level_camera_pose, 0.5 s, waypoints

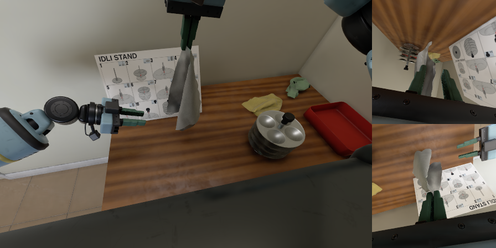R 1 173 377, -17 98 12, -97 -14 -20, 2. L -157 396 319, 84 48 27, -31 0 95, 32. Base. Camera 563, 0 80 60, 100 0 0
R500543344483598512403486480002 L461599330584548527469500595032 B500500500

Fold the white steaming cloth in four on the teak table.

R500543344483598512403486480006 L469597335591528529470499595035
